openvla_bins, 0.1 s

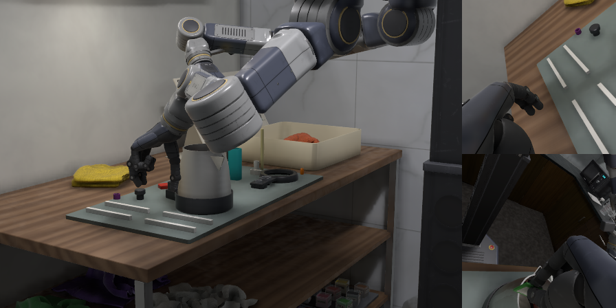R -27 -86 1628, 6 99 12, 44 8 -89, 0, tips 15 37 124, 17 50 125, 6 45 63, -10 43 56, -22 42 51. L -154 59 1409, -1 98 20, 86 11 -50, 69, tips 15 -5 124, 23 -89 125, 6 -89 125, -10 -41 66, -22 -39 60. Base. Camera 456, -1 -98 -20

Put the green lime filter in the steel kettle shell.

123 136 116 127 118 126 1 128 128 128 128 128 128 128 128 128 128 128 128 128 128 128 128 128 128 128 128 128 182 128 128 128 128 128 128 128 128 128 128 128 128 128 128 128 128 128 128
